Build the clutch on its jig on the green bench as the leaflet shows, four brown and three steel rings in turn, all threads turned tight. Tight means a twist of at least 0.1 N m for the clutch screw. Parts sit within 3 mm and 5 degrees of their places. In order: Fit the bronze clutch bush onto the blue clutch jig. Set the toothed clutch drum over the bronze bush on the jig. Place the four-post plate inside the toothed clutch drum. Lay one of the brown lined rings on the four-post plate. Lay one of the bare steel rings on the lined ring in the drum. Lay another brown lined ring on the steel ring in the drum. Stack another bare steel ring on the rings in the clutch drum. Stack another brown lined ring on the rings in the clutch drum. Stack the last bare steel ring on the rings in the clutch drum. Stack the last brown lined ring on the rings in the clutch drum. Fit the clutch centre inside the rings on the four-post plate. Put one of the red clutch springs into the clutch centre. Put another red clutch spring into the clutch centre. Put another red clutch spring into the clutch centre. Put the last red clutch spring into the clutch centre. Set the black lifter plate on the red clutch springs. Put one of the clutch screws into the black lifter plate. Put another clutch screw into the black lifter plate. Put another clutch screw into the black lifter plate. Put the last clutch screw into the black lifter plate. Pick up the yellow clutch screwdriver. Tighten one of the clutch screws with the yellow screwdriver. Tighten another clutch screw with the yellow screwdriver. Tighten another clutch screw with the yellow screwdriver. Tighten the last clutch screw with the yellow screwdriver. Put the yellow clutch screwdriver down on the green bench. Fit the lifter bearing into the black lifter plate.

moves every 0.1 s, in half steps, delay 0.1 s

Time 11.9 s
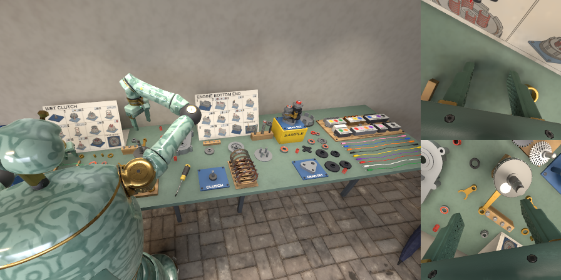C542 R418645445499600499459499409075e482613419 L289713453486594531591500541044e296649364

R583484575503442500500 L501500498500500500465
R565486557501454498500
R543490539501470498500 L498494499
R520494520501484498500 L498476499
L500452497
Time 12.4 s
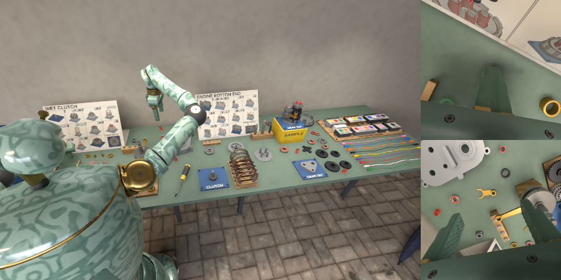C542 R435642460499600499498499400075e487610414 L289712453486594531591500541000e296649364

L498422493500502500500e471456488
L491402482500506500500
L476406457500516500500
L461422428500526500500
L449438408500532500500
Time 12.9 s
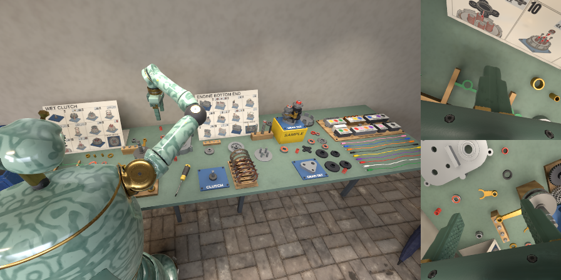C542 R435642460500600500500500400075e487610414 L286692447488594532594500534000e286639359

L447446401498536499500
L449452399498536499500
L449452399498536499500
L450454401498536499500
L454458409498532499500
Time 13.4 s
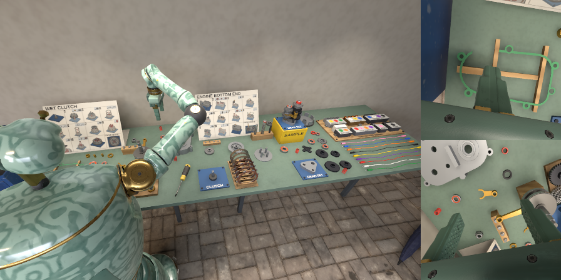C542 R435642460500600500499500400075e487610414 L273678422499594535600500504000e265635333

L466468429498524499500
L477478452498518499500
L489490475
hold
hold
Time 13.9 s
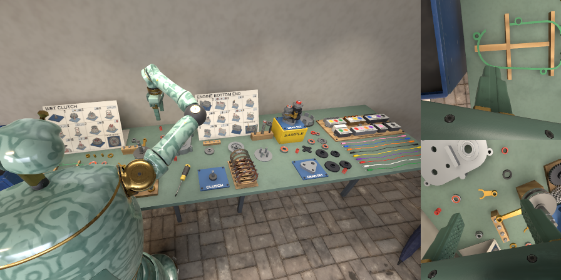C542 R435642460500600500499500400075e487610414 L266672408505594534599499487000e259633318

hold
L516504516500502500540
L534512534500506500540
L558520559499508502540e521502559
L575526576499510502516e531504578
L585528585502512501500
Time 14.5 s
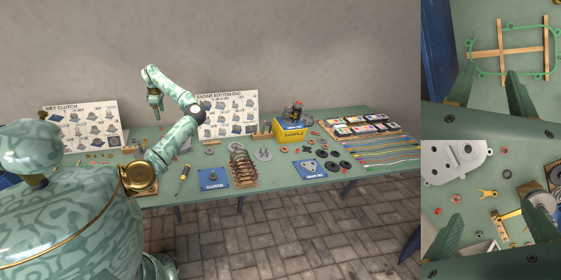C542 R435642460500600500499500400075e487610414 L273675415506594533599500484040e262634325

L587532586502514501500
L588532587501514498500
L590532589501512498500
L590530589502512501500
L588532587502512501500
